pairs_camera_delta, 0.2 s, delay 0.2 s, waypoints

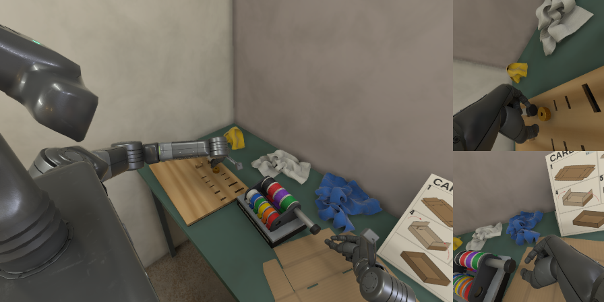R 308 260 684, -48 7 87, 86 -17 49, 3, tips 15 33 124, 16 60 125, 6 44 74, -10 40 66, -21 39 60. L -46 52 1051, -40 57 72, -49 53 -69, 24, tips 15 -19 125, 16 -74 125, 6 -43 74, -10 -40 66, -21 -39 59. Base. Camera 741, -3 -80 -60

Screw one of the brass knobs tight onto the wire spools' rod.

R: position x=-9 y=+4 z=+22 rotation rx=+0.2 ry=+0.3 rz=+0.0 grip=+1 thumb thumb_x=+1 thumb_y=+0 thumb_z=-1 index index_x=+0 index_y=+0 index_z=+0 middle middle_x=+0 middle_y=-1 middle_z=+0 ring ring_x=+0 ring_y=+0 ring_z=-1 little little_x=+0 little_y=+0 little_z=+0 | L: position x=-3 y=+2 z=+6 rotation rx=+0.5 ry=-0.4 rz=+0.0 grip=+1 thumb thumb_x=+0 thumb_y=+0 thumb_z=+0 index index_x=+0 index_y=+0 index_z=+0 middle middle_x=-1 middle_y=+0 middle_z=+0 ring ring_x=+0 ring_y=+0 ring_z=-1 little little_x=+0 little_y=+0 little_z=-1 | base forward=-1 left=+1 turn_left=+0.0
